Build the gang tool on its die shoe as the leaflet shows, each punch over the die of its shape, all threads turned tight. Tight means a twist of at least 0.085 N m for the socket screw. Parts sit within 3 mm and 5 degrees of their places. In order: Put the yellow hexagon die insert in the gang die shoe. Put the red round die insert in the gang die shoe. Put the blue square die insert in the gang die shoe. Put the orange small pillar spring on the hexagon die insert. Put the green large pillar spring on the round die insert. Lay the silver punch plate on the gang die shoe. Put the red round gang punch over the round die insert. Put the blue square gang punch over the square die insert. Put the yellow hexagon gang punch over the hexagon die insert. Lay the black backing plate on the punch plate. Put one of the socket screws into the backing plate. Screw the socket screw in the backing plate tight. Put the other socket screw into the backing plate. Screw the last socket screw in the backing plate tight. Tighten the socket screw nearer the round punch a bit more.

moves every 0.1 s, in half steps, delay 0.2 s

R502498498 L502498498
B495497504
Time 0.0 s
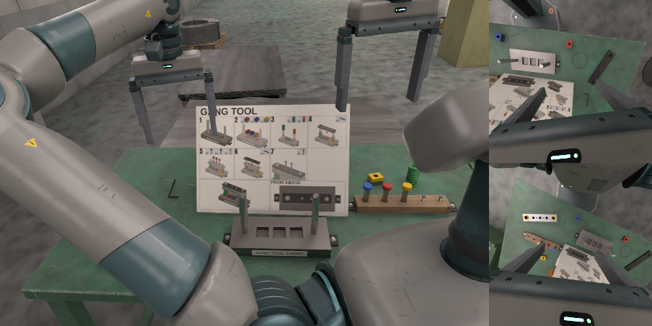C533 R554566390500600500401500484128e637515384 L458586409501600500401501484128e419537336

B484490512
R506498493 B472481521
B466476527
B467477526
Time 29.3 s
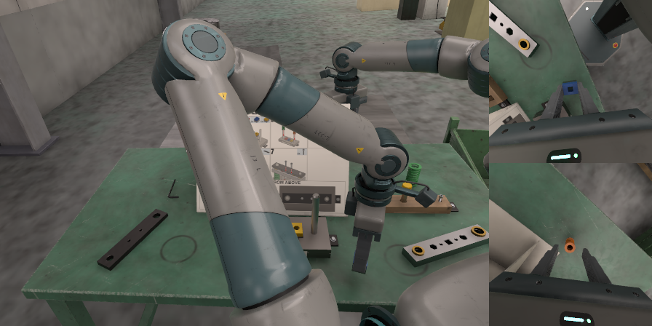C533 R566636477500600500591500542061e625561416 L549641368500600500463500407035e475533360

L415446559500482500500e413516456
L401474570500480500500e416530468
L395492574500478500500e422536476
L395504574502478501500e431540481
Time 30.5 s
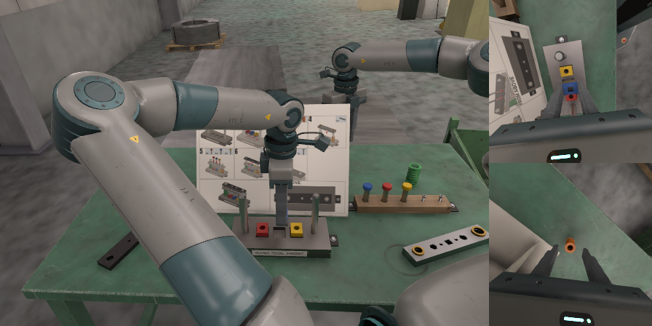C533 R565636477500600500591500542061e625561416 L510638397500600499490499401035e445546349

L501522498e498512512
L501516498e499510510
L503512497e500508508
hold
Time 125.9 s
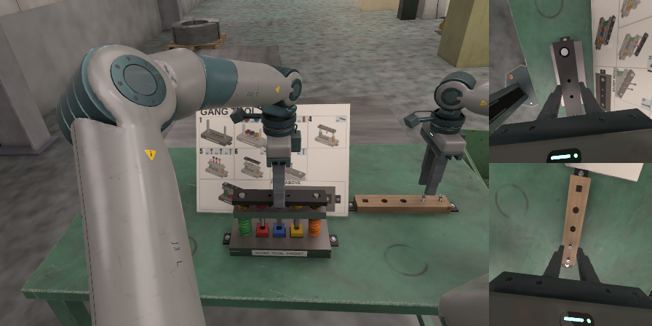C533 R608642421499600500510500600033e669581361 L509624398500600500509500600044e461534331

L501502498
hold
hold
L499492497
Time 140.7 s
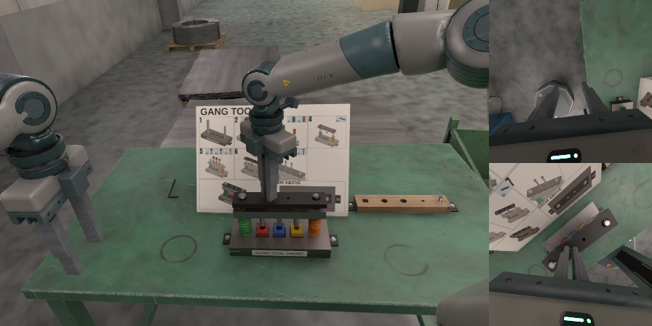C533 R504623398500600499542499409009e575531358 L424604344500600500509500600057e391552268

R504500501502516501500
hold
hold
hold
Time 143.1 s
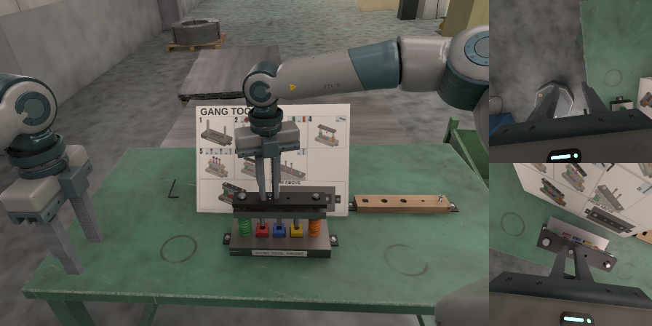C533 R504623399500600500594500535019e585549374 L424604344500600500509500600057e391552267

R503498499500354500500
R503498499499354502500
R503498499500356500500
R503498499500362500500e496526511
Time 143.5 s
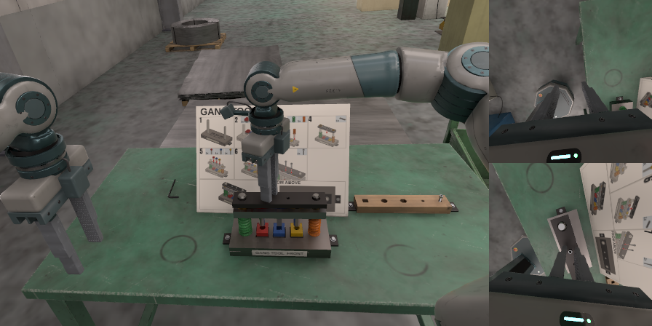C533 R504623399500600500532499595019e587555378 L424604344500600500509500600057e391552267

R501500498500366500500
R503498499500364500500
R503498497500360500500e496530513
R503498499500356500500
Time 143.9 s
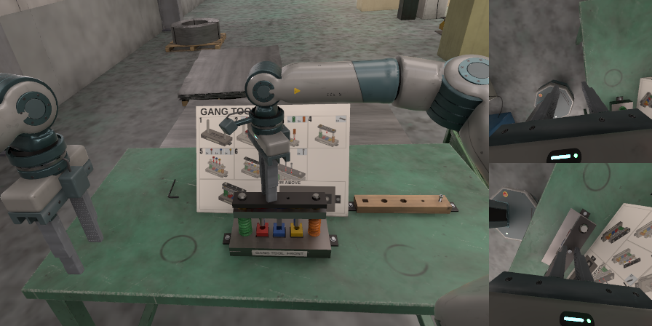C533 R504623399500600500452500588019e587560380 L424604344500600500509500600057e391552267

R503498499500354500500
R503500499500352500500
R503498499500352500500e493528510
R503498499500352500500
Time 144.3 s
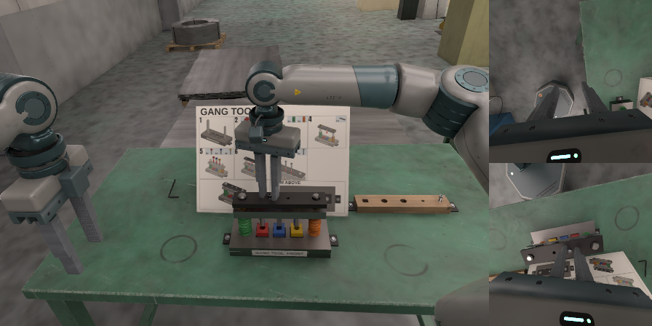C533 R504623399500600500402500521019e587565382 L424604344500600500509500600057e391552267

R503496499500362500500
R503500497501402498500
R503498497500448500481
hold
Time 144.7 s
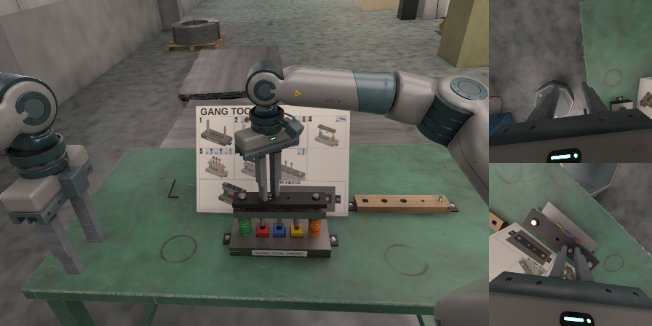C533 R504623399500600499419499441019e587569384 L424604344500600500509500600057e391552267

R503498499
hold
R503498499500508500500
R503498499502550501500
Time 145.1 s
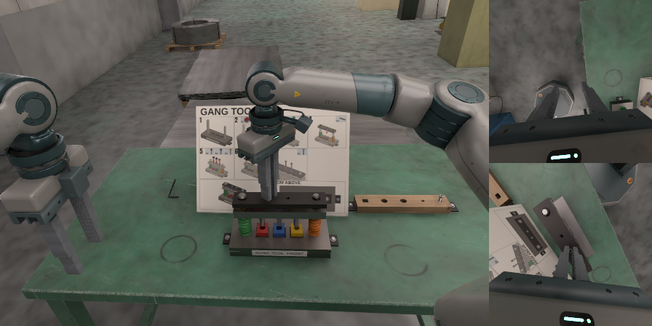C533 R504623399500600499429500430009e586570384 L424604344500600500509500600057e391552267

R503498499502596501500
R503498499500630500500e499476491
R503498499500642500500
R501498498500644500500
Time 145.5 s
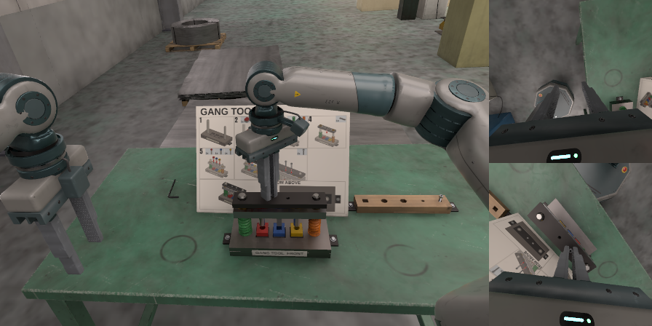C533 R504623399500600500409500458009e587568383 L424604344500600500509500600057e391552267

R501498498500646500500
R501498498500646500500e496470486
R501498498500646500500
R501498498500646500500
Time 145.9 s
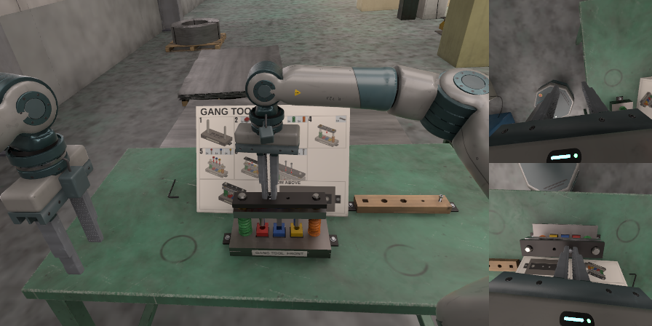C533 R504623399500600500409500542009e587563381 L424604344500600500509500600057e391552267

R499498497502648501500
R499498497502648501500e493464481
R498498499502646501500
R498498499502646501500
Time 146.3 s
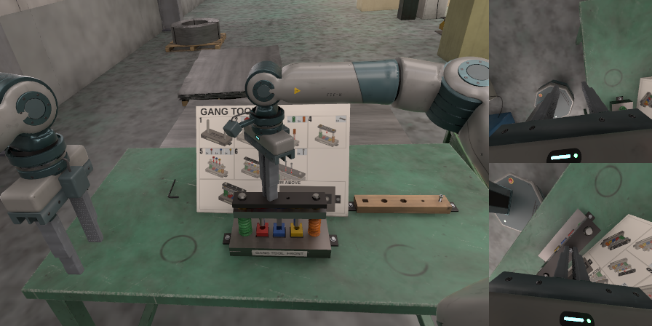C533 R504623399501600500474500597009e587557378 L424604344500600500509500600057e391552267

R498498499502646501500e490462478
R498498499502646501500
R499498502502646501500
R499498502502646501500e486460472
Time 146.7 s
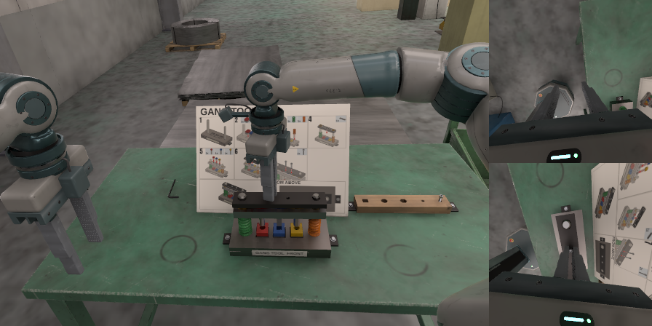C533 R504623398501600499557500582009e585550375 L424604344500600500509500600057e391552267

R499498502502648501500
R499498502502648501500
R499498502503646499500
R501498503503646499500e470458461
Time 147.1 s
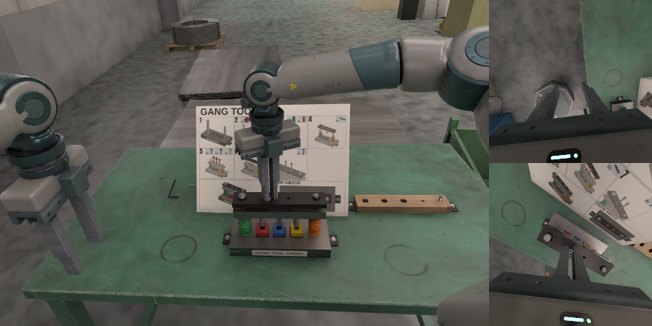C533 R504623398500600499600500508009e583543370 L424604344500600500509500600057e391552267

R501498503503646499500
R501498503503648499500
R502498501503646499500
R502498501503646499500
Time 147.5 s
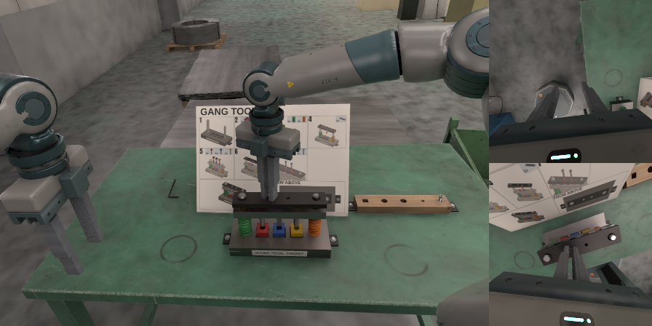C533 R504623398500600499570499429009e579536363 L424604344500600500509500600057e391552268

R502498501503638499500
R502498501501598498500
R502498501500552500500
hold
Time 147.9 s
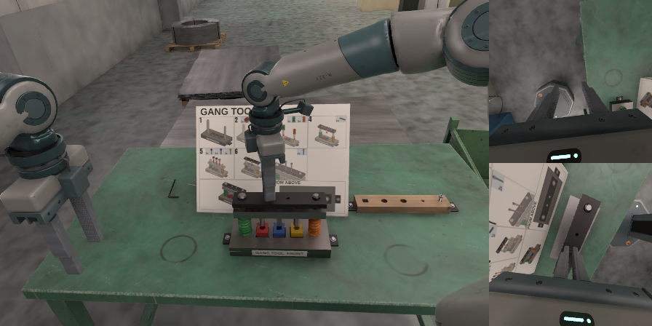C533 R504623398500600500494500400009e573530356 L424604344500600500509500600057e391552268

hold
hold
hold
R503498499502498501510
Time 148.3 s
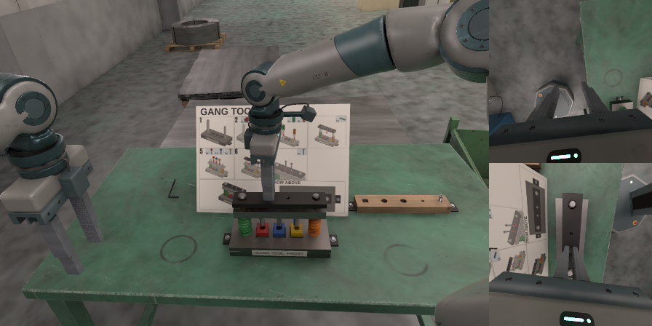C533 R504623399500600499479499402009e573529355 L424604344500600500509500600057e391552268

hold
hold
hold
R503498499500474500500
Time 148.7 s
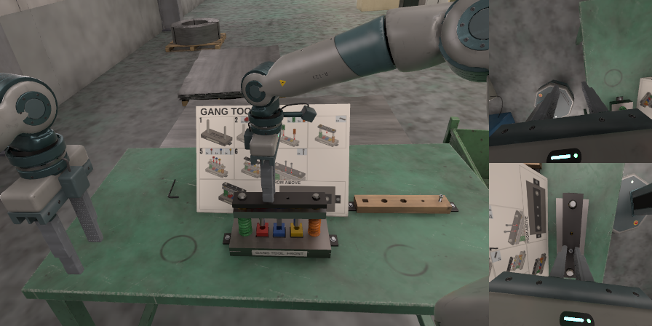C533 R504623399500600500480500402019e573529355 L424604344500600500509500600057e391552268

R503498499500428500500
R503500499500386500500e535544555
R504498499500362500500
R504498499500356500500
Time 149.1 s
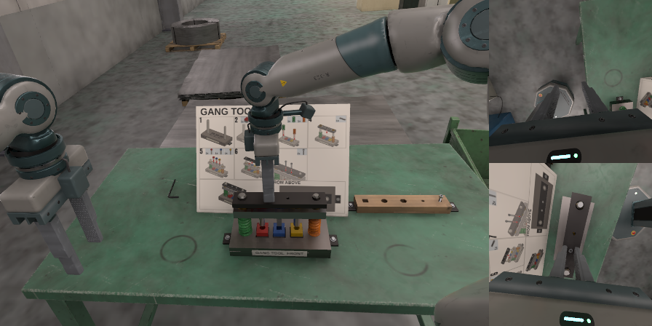C533 R504623398500600500514500401019e576532359 L424604344500600500509500600057e391552267

R504498499500354500500
R501498498500354500500
R503498499500354500500
R503498499500354500500
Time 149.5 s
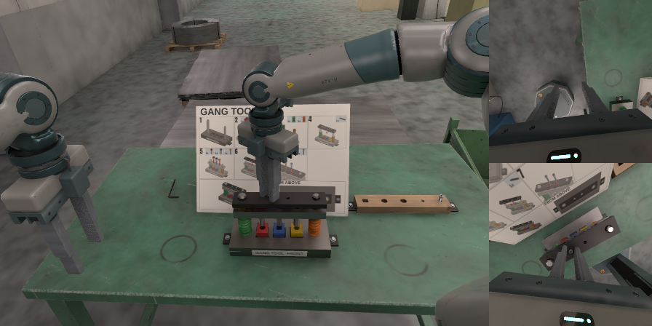C533 R504623399500600500584500446019e582540367 L424604344500600500509500600057e391552267

R504498499500354500500
R503498499500354500500e507546530
R503498499500354500500
R501498498500354500500
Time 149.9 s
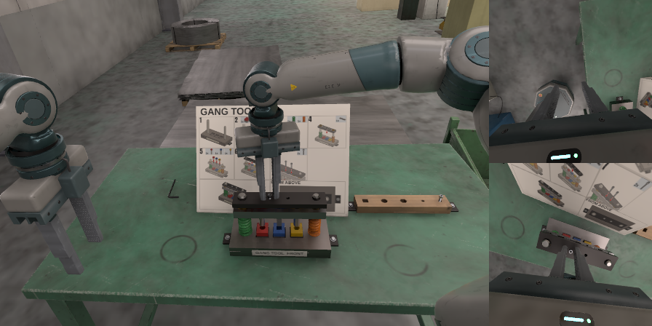C533 R504623399500600500595500530019e585548373 L424604344500600500509500600057e391552267

R503500499500354500500e503542524
R503498499498354499500
R503498499498354499500
R503498499500358500500e500530515
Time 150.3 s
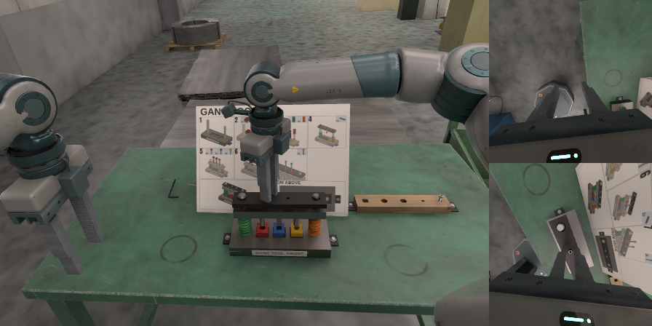C533 R504623399500600500538499593019e587554377 L424604344500600500509500600057e391552267

R503498499500364500500
R503498497500366500500e499522510
R503498497500364500500
R503500499500360500500
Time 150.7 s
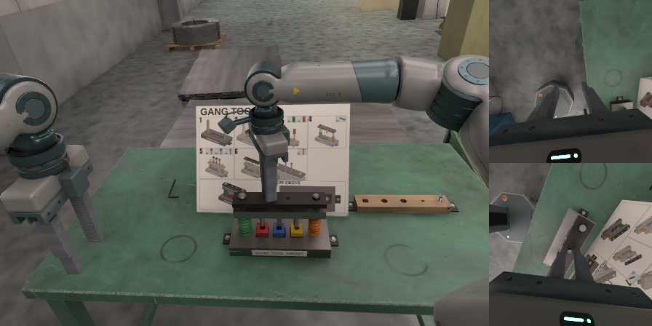C533 R504623399500600500457500590019e587559380 L424604344500600500509500600057e391552267

R503500499500356500500
R503498499500354500500e492532512
R503498499500354500500
R503498499500354500500
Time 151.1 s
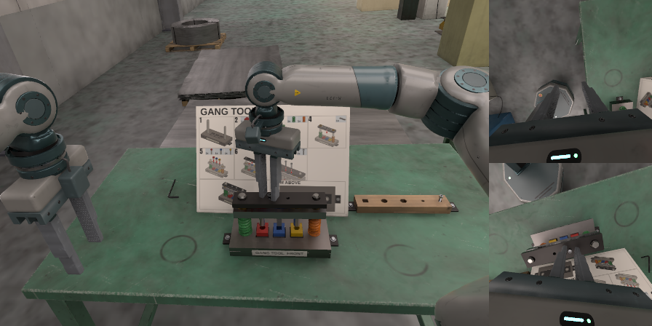C533 R504623399500600500404500528019e587565382 L424604344500600500509500600057e391552267

R503498497500354500500
R503498499500368500500e494522506
R503498499500412500500
R503498499501456498481
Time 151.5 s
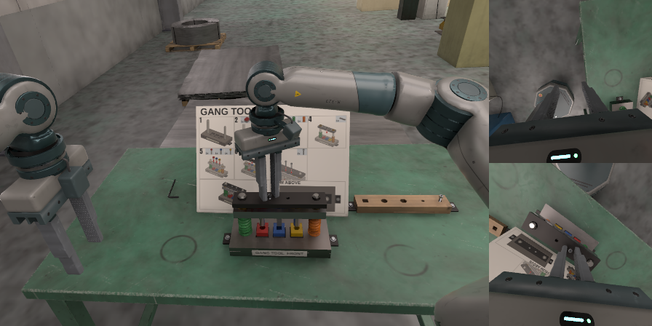C533 R504623399500600500416499446019e587570384 L424604344500600500509500600057e391552267

hold
hold
hold
R503498499500514500500
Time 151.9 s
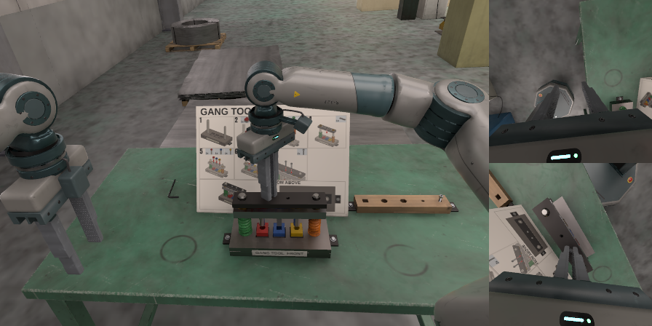C533 R504623399500600500428500430008e586570384 L424604344500600500509500600057e391552267

R503498499500558500500
R503498499500604500500
R503498499502634501500
R503498497502644501500e503474490
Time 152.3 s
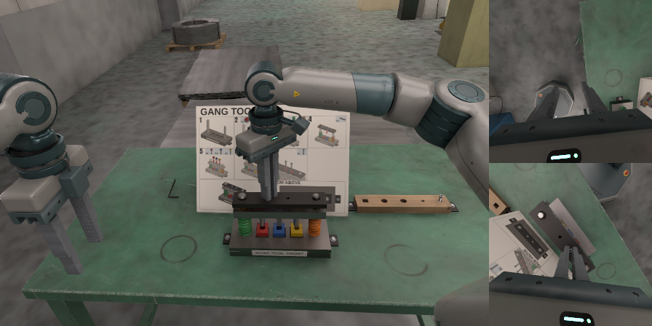C533 R504623399500600500412500453008e586569383 L424604344500600500509500600057e391552267

R501498496500646500500
R501498498500646500500
R501498498500646500500e498472487
R501498498499646502500
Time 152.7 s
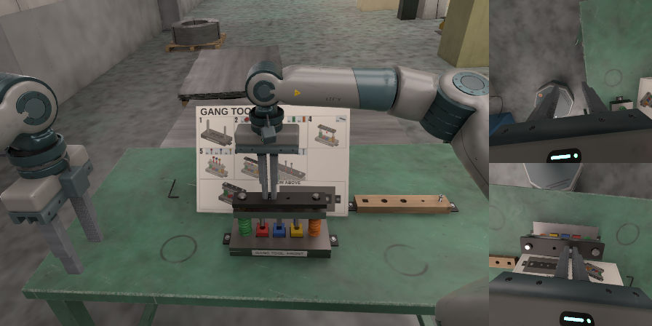C533 R504623399501600500407501537008e587564382 L424604344500600500509500600057e391552267

R499498497501646503500
R499498497502646501500e495466484
R498498499502646501500
R498498499502646501500
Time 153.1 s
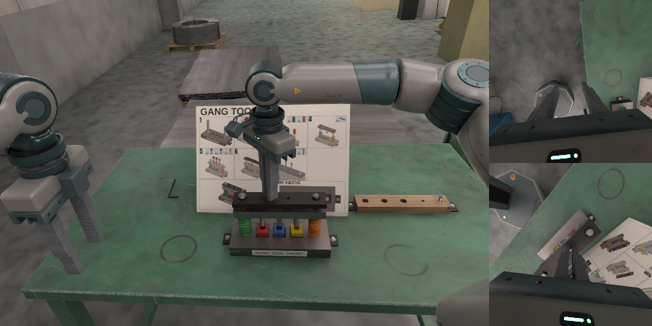C533 R504623399501600500468500595008e587558379 L424604344500600500509500600057e391552267

R498498499501648503500
R498498499501648503500e492462479
R497498501501646503500
R499498502502646501500
